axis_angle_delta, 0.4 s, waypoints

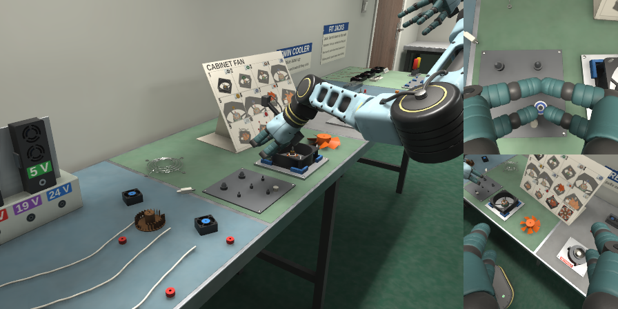R 433 -146 387, 50 63 -60, 82 -57 9, 112, tips 19 -66 131, 19 66 131, -19 66 131, -19 -66 131. L 452 433 92, 59 17 -79, 27 -96 -1, 0, tips 19 6 107, 19 -6 107, -19 -10 110, -19 11 110. Base. Camera -218 1015 462, 74 -54 -39, -59 -81 0

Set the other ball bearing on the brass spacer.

right position: 0.0 0.0 0.0; rotation: 0.50 -0.81 0.30 0.1
left position: 4.6 -11.0 0.0; rotation: -0.02 -0.01 -1.00 15.0; gripper: 0.0; thumb: 0.0 0.1 0.0; index: 0.0 -0.1 0.0; middle: 0.0 0.4 -0.2; ring: 0.0 -0.4 -0.3
base: 0.0 0.0 0.0
